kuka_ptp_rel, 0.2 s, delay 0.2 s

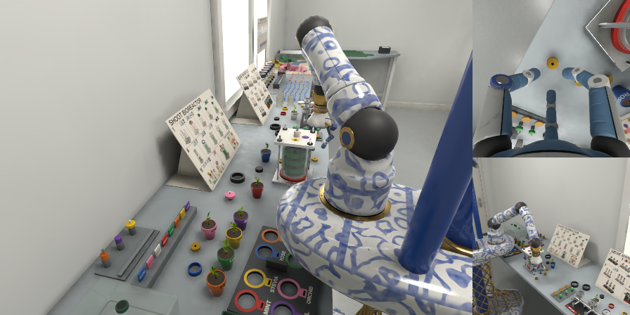R joints 47 54 -33 90 37 47 -113, 246 -484 74, 0 0 -100, 95 30 0, 42, tips 0 -29 146, 25 14 147, -25 14 146. Torso joints 593. Base. Camera 60 607 602, 40 -78 -48, -89 -45 -2

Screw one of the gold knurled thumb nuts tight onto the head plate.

PTP_REL {A1 -0.07, A2 0.14, A3 -0.16, A4 -0.08, A5 0.21, A6 0.07, A7 -0.13}
GRIP(42.1)
